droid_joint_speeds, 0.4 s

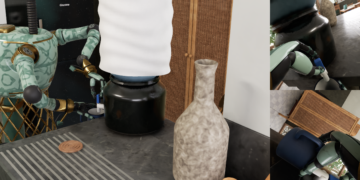R joints 53 57 64 126 -59 52 -143, 366 -103 -1, 94 -6 -34, 7 100 3, 73, tips 12 -7 104, 17 79 105, 3 80 105. L joints 106 5 62 111 25 50 -47, 387 -124 99, 9 -48 -87, -92 30 -26, 23, tips 13 -22 105, 18 -57 106, 3 -57 106. Torso joints 709. Camera 784 -1769 735, -13 93 -34, 99 14 1

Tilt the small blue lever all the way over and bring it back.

[0.00, 0.00, 0.00, 0.00, 0.00, 0.00, 0.00, 0.28, 0.000, 0.000, 0.000, 0.000, 0.000, 0.000, 0.000, 0.000, 0.000, -0.02, -0.01, -0.01, -0.01, -0.02, 0.00, 0.01, 0.88, 0.000, -0.015, -0.001, 0.000, 0.009, -0.001, 0.000, 0.015, -0.001, 0.000]
